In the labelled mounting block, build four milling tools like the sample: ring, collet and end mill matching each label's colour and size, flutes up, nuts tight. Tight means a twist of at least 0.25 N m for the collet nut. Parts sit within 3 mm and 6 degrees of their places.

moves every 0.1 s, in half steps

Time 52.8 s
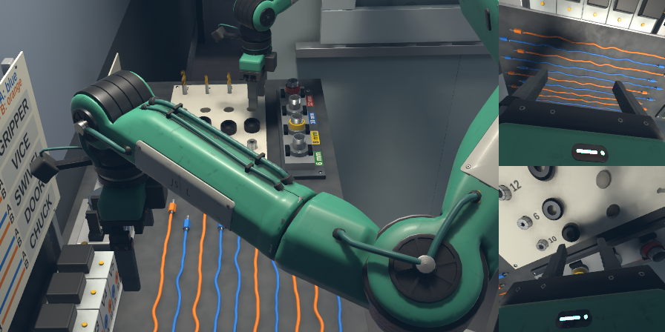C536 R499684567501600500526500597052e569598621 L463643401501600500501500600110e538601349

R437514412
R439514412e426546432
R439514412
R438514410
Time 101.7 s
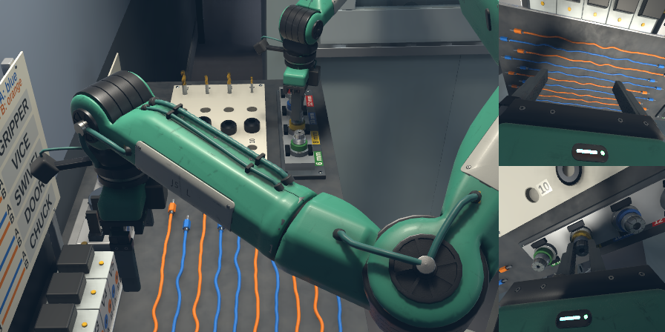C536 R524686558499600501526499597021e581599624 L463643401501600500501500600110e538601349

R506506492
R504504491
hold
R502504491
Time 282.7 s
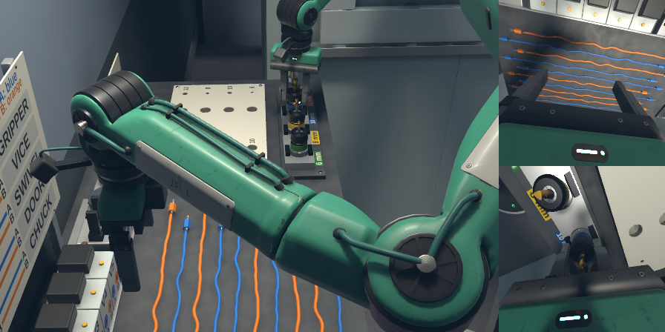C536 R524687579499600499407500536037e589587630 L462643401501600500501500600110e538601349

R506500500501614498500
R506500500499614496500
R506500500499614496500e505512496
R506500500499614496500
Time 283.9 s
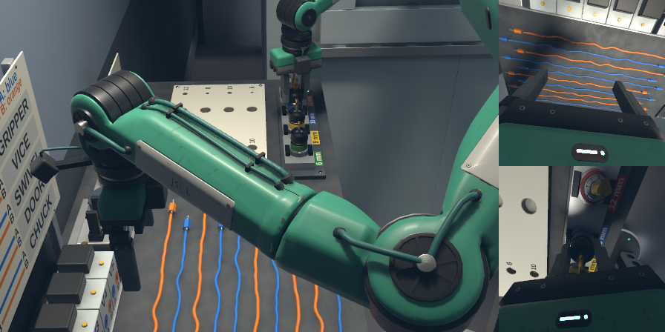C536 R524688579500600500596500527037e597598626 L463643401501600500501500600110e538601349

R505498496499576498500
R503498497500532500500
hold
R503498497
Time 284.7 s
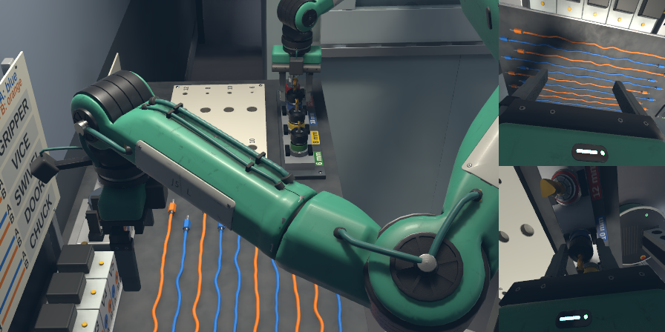C536 R524688579500600500600500493047e598600625 L463643401501600500501500600110e538601349

R502498499500498500500
R502498499500464500500
R502498499500418500500
R502498499500392500500
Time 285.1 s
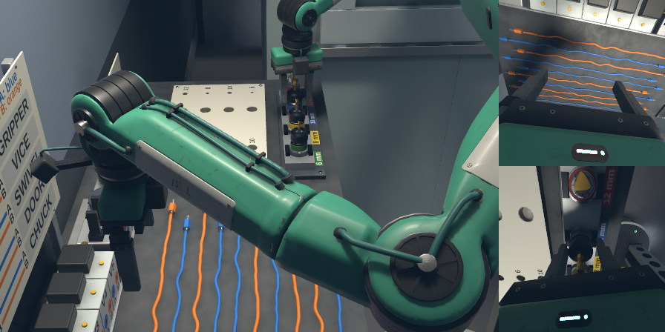C536 R524688579500600500595500531047e597598626 L463643401501600500501500600110e538601349

R502498499500388500500
R502498499500386500500
R502498499499386502500
R502498499499386502500
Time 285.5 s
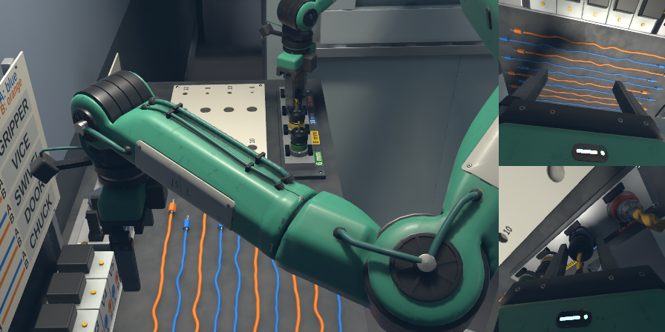C536 R524688579500600499541501591047e593593628 L463643401501600500501500600110e538601349

R502498499501386502500
R501498498502386499500
R501498498500386500500
R502498499500388500500
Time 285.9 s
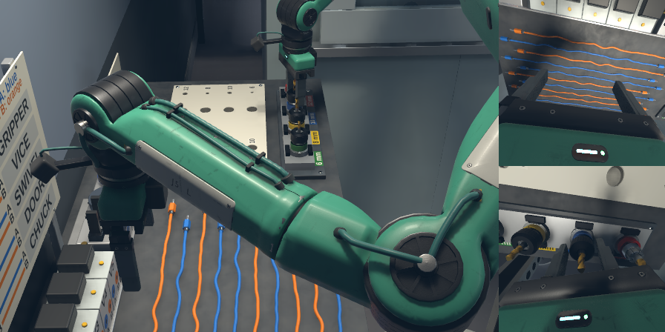C536 R524688579500600499460501592047e591590629 L463643401501600500501500600110e538601349

R502498501501388502500
R502498499501386502500
R501498498501386502500
R502498499501386502500
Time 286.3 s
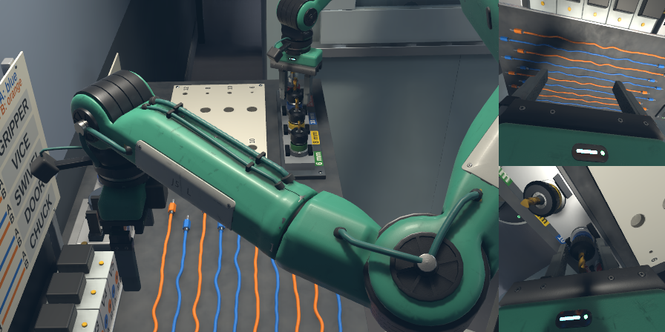C536 R524688579500600499405500533047e588588630 L463643401501600500501500600110e538601349

R502498499501386502500
R502498499501386502500
R504498499500386500500
R502498499500386500500
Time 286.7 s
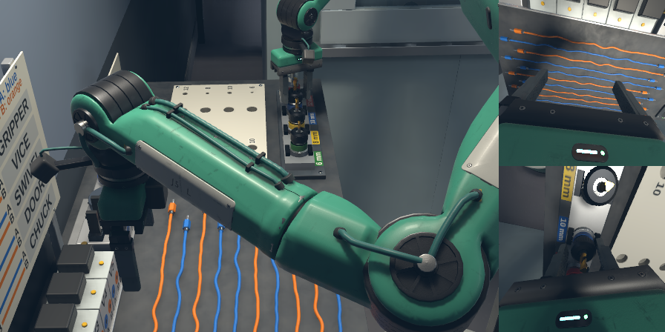C536 R524688579501600499412500452047e587586630 L463643401501600500501500600110e538601349

R502498499501386502500
R502498499501386502500
R501498498501384502500
R501498498501386502500
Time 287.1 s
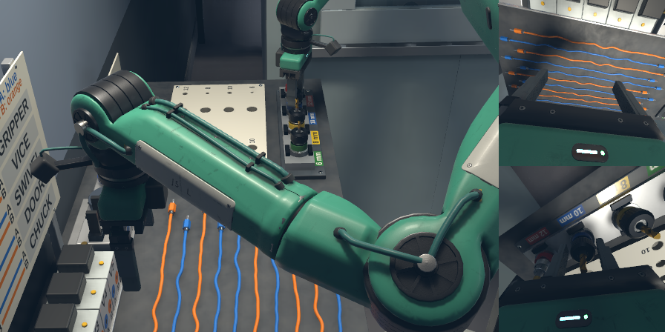C536 R524688579500600499477499403047e585584631 L463643401501600500501500600110e538601349

R502498499501390502500
R502498499500424500500
R502498499500468500500
R504498499500494500500
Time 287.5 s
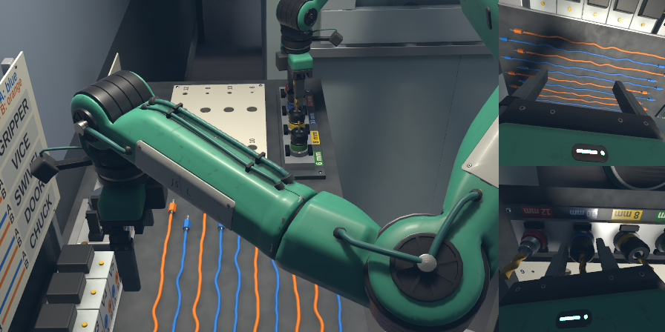C536 R524688579500600499521499402047e584583631 L463643401501600500501500600110e538601349

hold
R502498499500500500478
hold
hold
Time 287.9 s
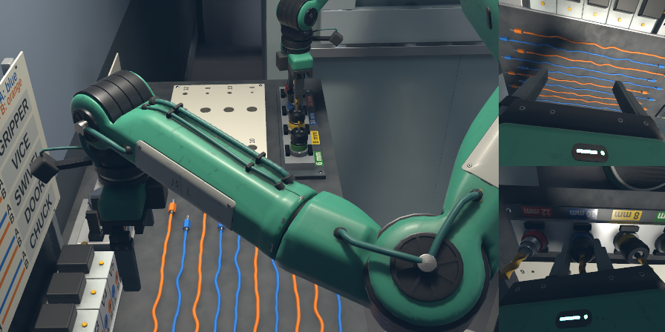C536 R524688579501600499522499402037e584583631 L463643401501600500501500600110e538601349

hold
R502498499500504500500
R502498499500538500500
R502498499500582500500
R502498499500606500500
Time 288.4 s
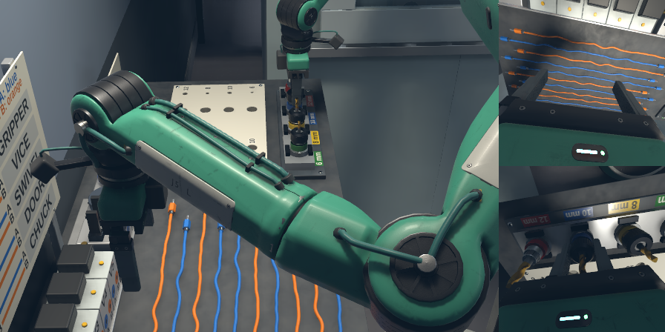C536 R524688579501600499493499400037e585584631 L463643401501600500501500600110e538601349

R502498499500614500500e499506498
R502498499502614499500
R500498500501614498500
R502498501499612498500
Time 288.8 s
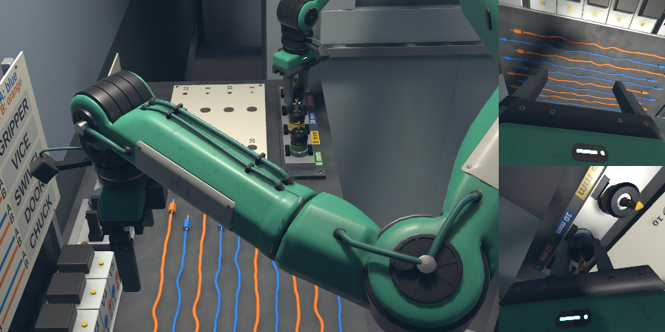C536 R524688579500600499421500438037e585585631 L463643401501600500501500600110e538601349

R502498501500614500500
R502498501502614499500
R504500501501614498500
R504500501499614498500
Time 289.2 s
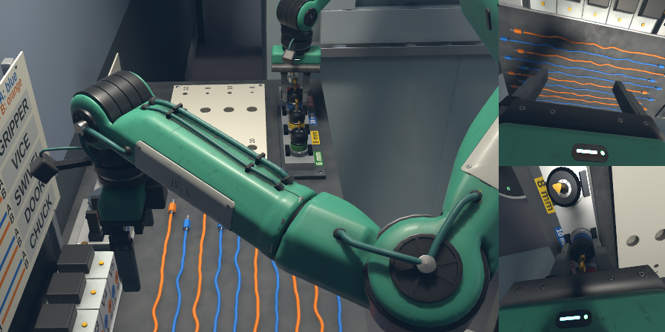C536 R524688579500600499401500516036e587587630 L463643401501600500501500600110e538601349

R504500501499614498500
R506500500499614498500
R506500500499614498500
R506500500499614498500
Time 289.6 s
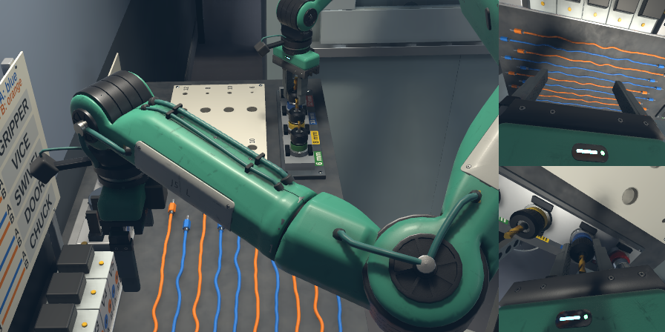C536 R523688579499600499446500584036e590589629 L462643401501600500501500600110e538601349

R506500500499614498500
R508500500499614498500
R508500498499614498500
R506500498499612498500
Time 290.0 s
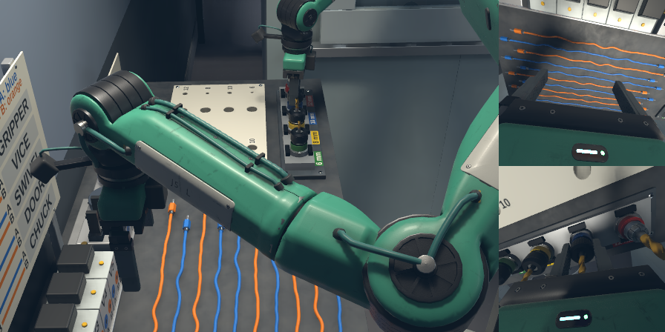C536 R523688579499600500526500597036e592592628 L462643401501600500501500600110e538601349

R506500498499614498500e508518491
R506500498498614499500
R506500498498614499500
R505500496499614498500
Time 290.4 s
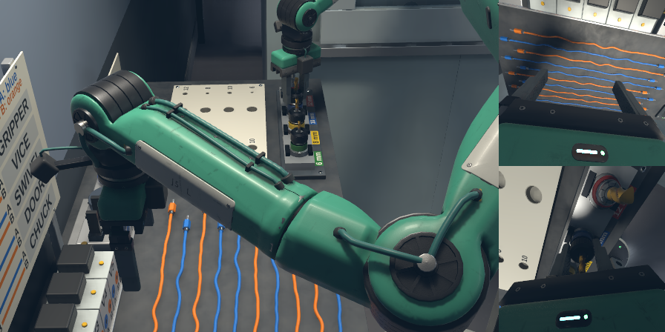C536 R524688579499600500589501545036e595596627 L463643401501600500501500600110e538601349

R505500496499610498500
R505498496499578498500
R503498497498534501500
hold
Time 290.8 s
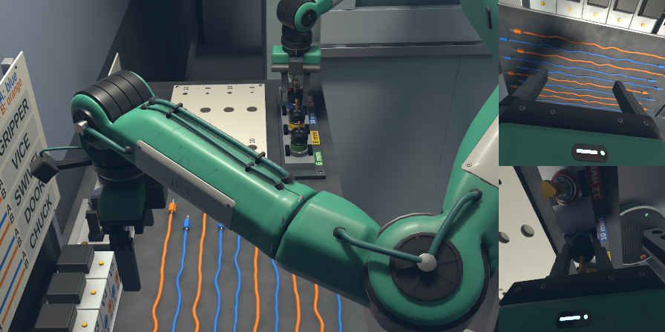C536 R524688579500600500600500492036e598600625 L463643401501600500501500600110e538601349

hold
R503498497499500498511
hold
hold
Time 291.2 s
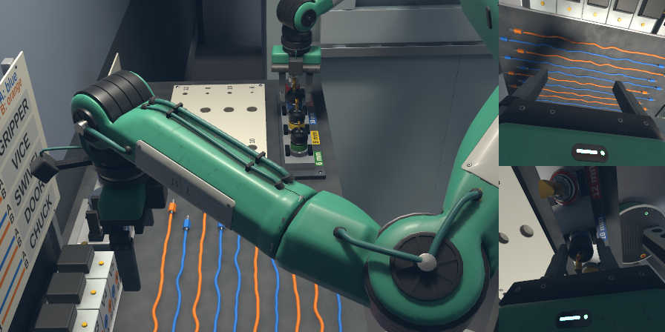C536 R524688579500600499600499492047e598600625 L463643401501600500501500600110e538601349

hold
R502498499501496502500
R502498499501462502500
R502500499500420500500
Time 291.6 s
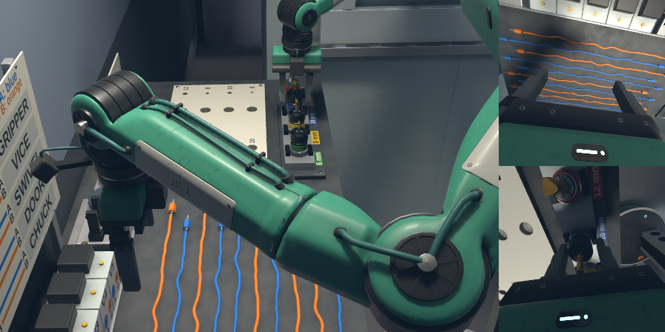C536 R524688579500600499600500503047e598599625 L463643401501600500501500600110e538601349

R500498500500398500500
R502498499501392502500
R502498499501390502500
R504498499500390500500
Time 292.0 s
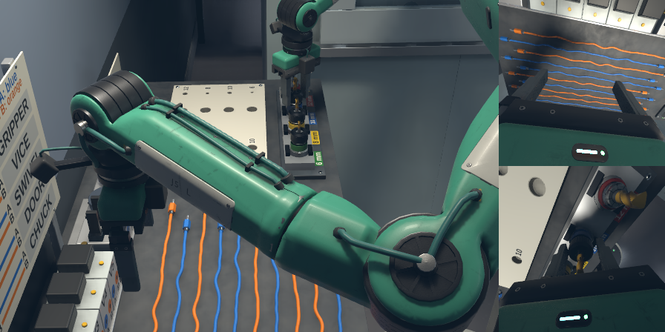C536 R524688579500600500570500572047e594595627 L463643401501600500501500600110e538601349

R502498499500390500500
R502498499501390502500
R502498499501390502500
R502498499500390500500
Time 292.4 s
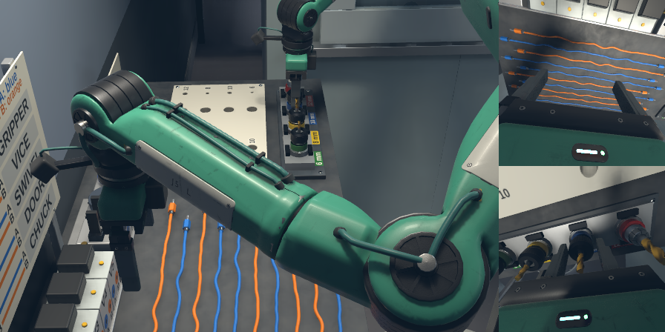C536 R524688579500600499497501600047e591591629 L463643401501600500501500600110e538601349

R502498499500390500500
R504498499501390502500
R502498499501390502500
R501498498501392502500
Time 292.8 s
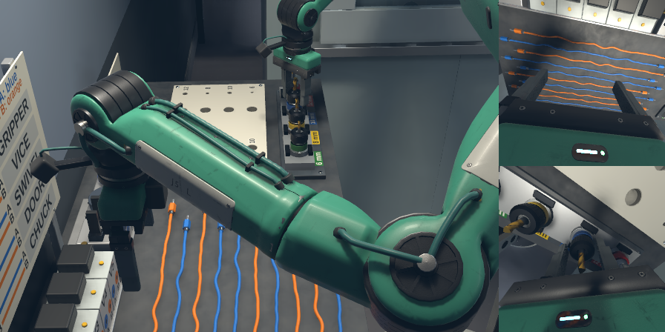C536 R524688579500600499426501567047e589589630 L463643401501600500501500600110e538601349

R501498498500390500500
R502498499500390500500
R502498499501390502500
R504498499501390502500
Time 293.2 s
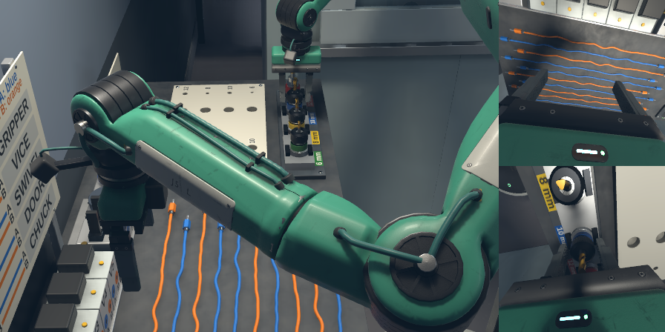C536 R524688579501600499400500492047e587587630 L463643401501600500501500600110e538601349

R502496499501392502500
R502498499501390502500
R502498499501390502500
R502498499500392500500
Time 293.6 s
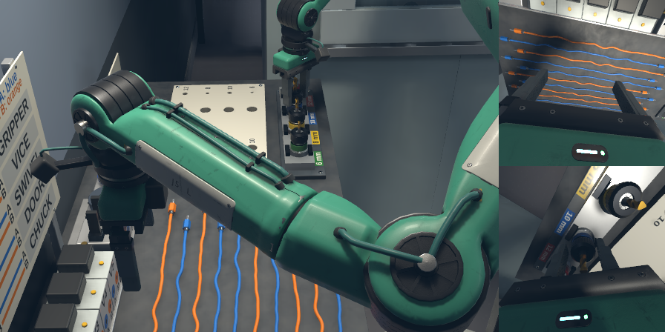C536 R524688579500600499436500423047e586585630 L463643401501600500501500600110e538601349

R502498499500390500500
R502498499501394502500
R502498499501428502500
R501498498500468500500
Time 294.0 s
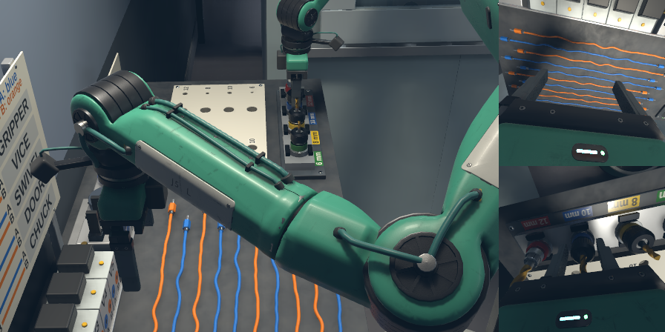C536 R524688579500600500501500400047e584583631 L463643401501600500501500600110e538601349

hold
hold
R502498499500502500478
hold
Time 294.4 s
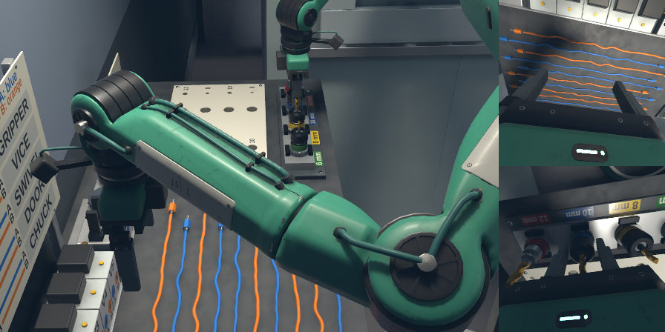C536 R524688579501600499504499400046e584584631 L463643401501600500501500600110e538601349

hold
hold
R504498499500502500500
R504498499500534500500
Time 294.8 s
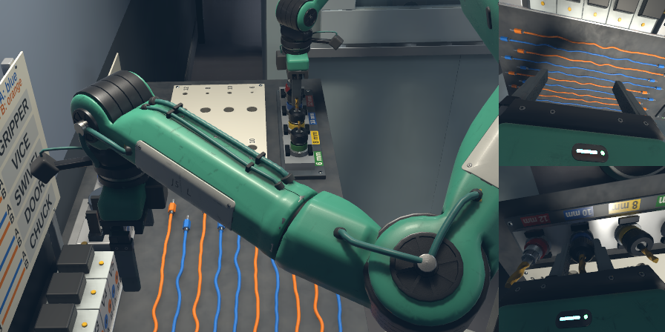C536 R524688579501600499503499400037e584584631 L463643401501600500501500600110e538601349

R502498499500574500500
R502498499500600500500
R502498499500606500500e499506498
R502498499500604500500
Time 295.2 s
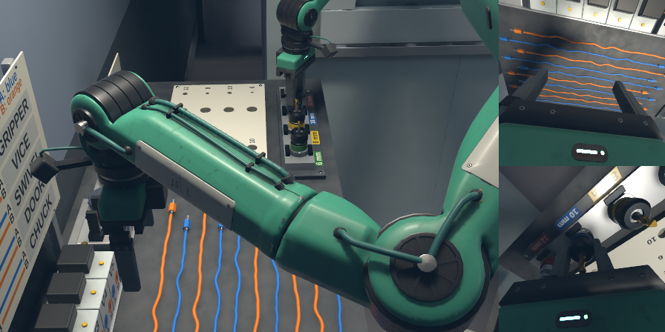C536 R524688579500600499443499418037e585585631 L463643401501600500501500600110e538601349

R502498499499604498500
R502498501499606498500
R504498501499606498500
R504500501501604498500
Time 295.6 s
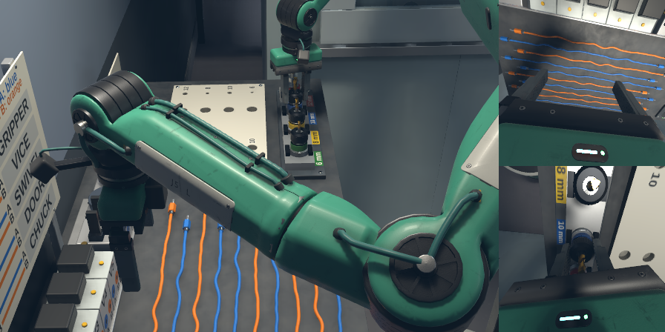C536 R524688579500600498402500481037e587586630 L463643401501600500501500600110e538601349

R504500501501604498500
R504500501501604498500
R504500501499606498500
R506500500499606498500
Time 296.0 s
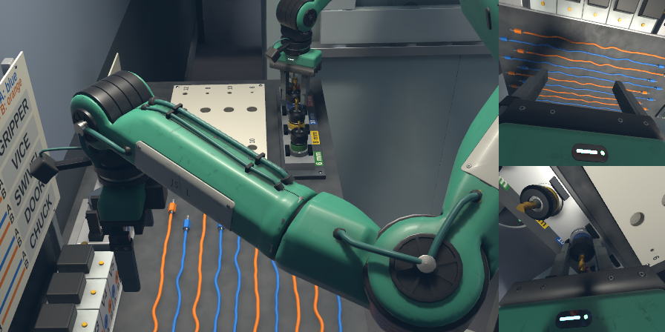C536 R523688579500600499416500555037e588588630 L463643401501600500501500600110e538601349

R506500500499604498500
R506500500499604498500
R506500500499606498500
R506500498499606498500
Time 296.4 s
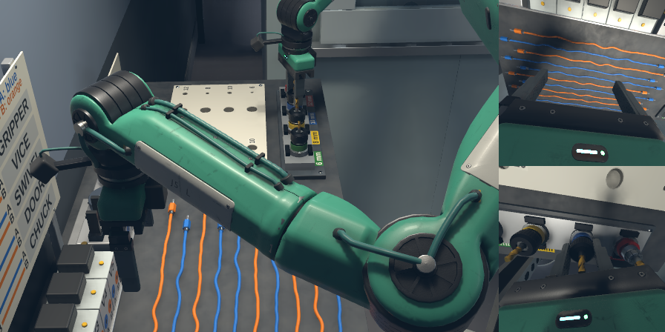C536 R523688579499600499478500598037e591591629 L462643401501600500501500600110e538601349

R506500498499606496500
R506500498499604496500e505514494
R506500498499606498500
R506500498499606498500
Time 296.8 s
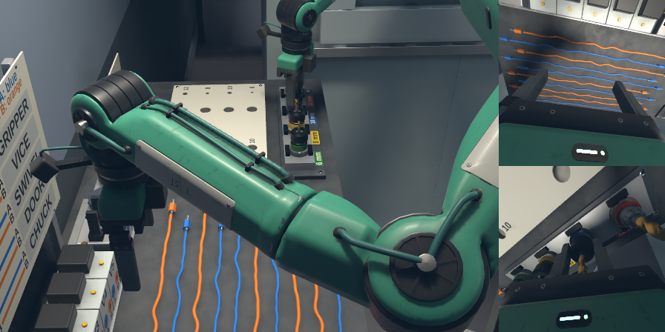C536 R524688579500600500552500585037e593593628 L463643401501600500501500600110e538601349

R506500498498606499500
R506500498498606499500
R505500496499604498500
R505500496499590498500
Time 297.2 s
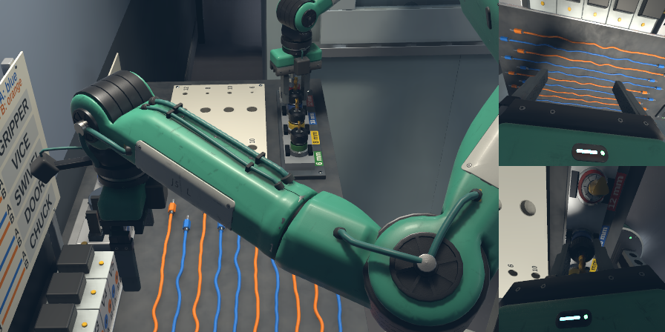C536 R524688579500600500597500525037e596597626 L463643401501600500501500600110e538601349

R505498496500574500500
R505498496498556501500
R503498497498542501500
R503498497499524498500
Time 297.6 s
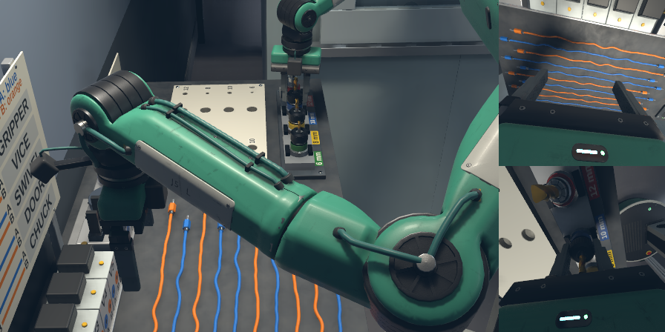C536 R524688579500600499598500482037e599600625 L463643401501600500501500600110e538601349

hold
R504498499500504500500
hold
hold
